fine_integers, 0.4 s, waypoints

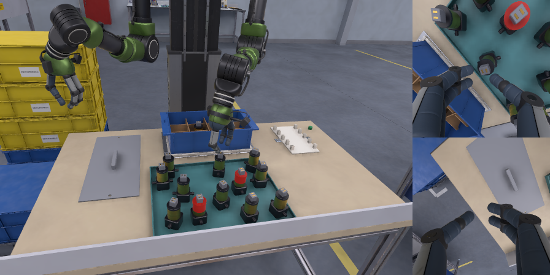R 344 -461 221, 0 0 -100, 45 89 0, 21, tips 0 -20 146, 12 18 146, -12 18 146. L 486 -1 123, -16 13 -98, 72 -66 -20, 25, tips 0 22 145, 12 -20 147, -12 -21 147. Base. Camera 1145 -202 561, -83 19 -52, 19 98 5
34351,-46105,22142,-7193,-30528,-29,2125,0,-1987,14563,1151,1847,14631,-1152,1848,14631,48647,-119,12253,-27064,-11863,1395,2540,0,2202,14528,1152,-2035,14666,-1151,-2061,14651,0,0,0

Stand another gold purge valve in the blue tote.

34292,-46074,22166,-7195,-30536,-16,2165,0,-2047,14490,1152,1841,14684,-1152,1841,14684,48980,-126,9034,-27071,-11869,1289,2542,0,2211,14560,1151,-2024,14671,-1152,-2055,14585,-4,-21,-3
